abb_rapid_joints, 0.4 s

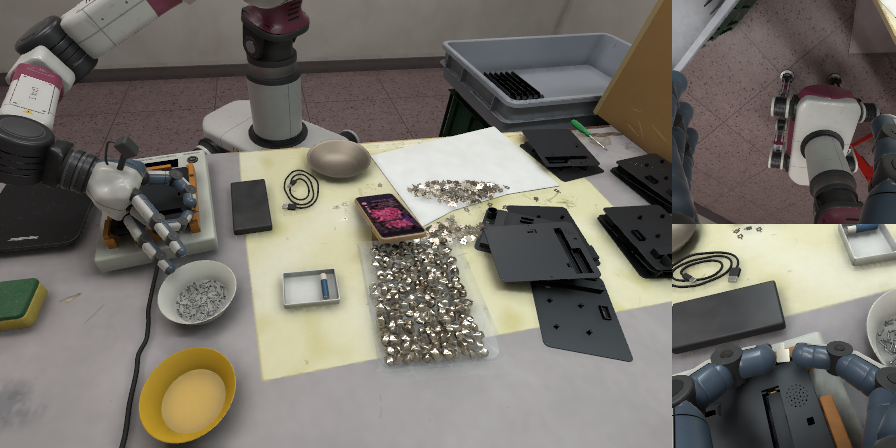R joints 145 135 60 96 121 76 -167, 363 -563 67, 65 55 -52, 63 -78 -5, 10, tips 0 -15 129, 23 101 131, 0 13 131, -23 102 129. L joints 149 47 75 110 121 96 -29, 500 210 323, 0 0 -100, 0 -100 0, 126, tips 0 76 145, 23 -74 147, 0 -74 147, -23 -74 147. Torso joints 119. Camera 787 -799 489, -38 59 -72, 82 57 4
T_ROB_R: MoveAbsJ [145.5,135.5,59.6,96.4,121.1,75.9,-166.7], vmax, fine, tool0;
T_ROB_R: g_MoveTo 10.0;
T_ROB_R: Set_thumb [0.0,-14.7,128.9];
T_ROB_R: Set_index [23.0,100.7,130.9];
T_ROB_R: Set_middle [0.0,13.0,130.5];
T_ROB_R: Set_ring [-23.0,102.3,129.0];
T_ROB_L: MoveAbsJ [148.9,47.0,75.1,110.3,121.2,95.6,-28.7], vmax, fine, tool0;
T_ROB_L: g_MoveTo 126.1;
T_ROB_L: Set_thumb [0.0,75.7,144.9];
T_ROB_L: Set_index [23.0,-74.1,146.5];
T_ROB_L: Set_middle [0.0,-74.1,146.5];
T_ROB_L: Set_ring [-23.0,-74.1,146.5];
Set_torso [119.4];

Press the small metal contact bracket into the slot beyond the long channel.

T_ROB_R: MoveAbsJ [145.6,135.5,59.4,96.2,121.0,75.9,-166.9], vmax, fine, tool0;
T_ROB_R: g_MoveTo 10.3;
T_ROB_R: Set_thumb [0.0,-14.1,128.9];
T_ROB_R: Set_index [23.0,102.8,129.1];
T_ROB_R: Set_middle [0.0,13.0,131.3];
T_ROB_R: Set_ring [-23.0,102.6,128.7];
T_ROB_L: MoveAbsJ [148.8,46.9,75.1,110.3,121.2,95.6,-28.7], vmax, fine, tool0;
